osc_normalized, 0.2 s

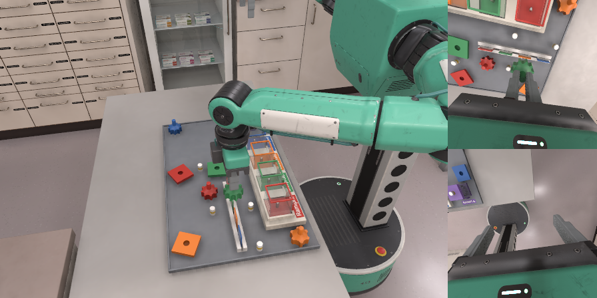R 416 -268 317, 0 0 -100, 0 -100 0, 110. L 606 379 158, 1 0 -100, 1 100 0, 12. Base. Camera 709 896 716, -12 -74 -66, -98 19 -3

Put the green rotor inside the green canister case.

[0.000, 0.000, 0.000, 0.000, 0.000, 0.000, -1.00, -0.206, -0.155, 0.024, -0.003, 0.004, 0.023, 0.87, 0.000, 0.000, 0.000]
